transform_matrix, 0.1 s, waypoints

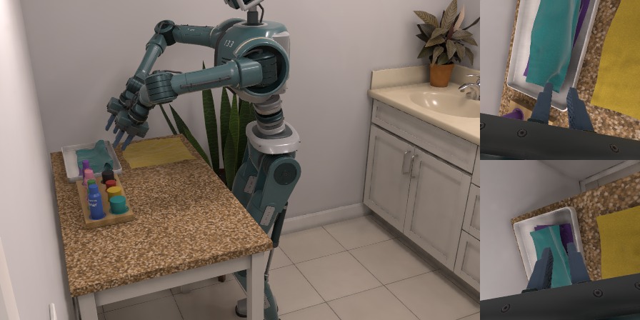R 551 -223 97, 53 -14 -84, -84 -18 -51, 22. L 514 -39 96, 53 -14 -84, -84 -18 -51, 22. Base. Camera 390 1714 785, -16 -90 -40, -98 18 -1
right matrix: 0.077 -0.845 0.530 0.551 -0.975 -0.175 -0.138 -0.223 0.210 -0.506 -0.837 0.097; gripper: 0.022
left matrix: 0.083 -0.842 0.533 0.514 -0.973 -0.184 -0.138 -0.039 0.214 -0.507 -0.835 0.096; gripper: 0.022
base: 0.000 0.000 0.000

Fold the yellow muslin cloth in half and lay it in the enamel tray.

right matrix: 0.100 -0.876 0.471 0.514 -0.974 -0.182 -0.132 -0.230 0.201 -0.446 -0.872 0.117; gripper: 0.030
left matrix: 0.107 -0.874 0.474 0.477 -0.973 -0.190 -0.132 -0.046 0.205 -0.447 -0.871 0.117; gripper: 0.028
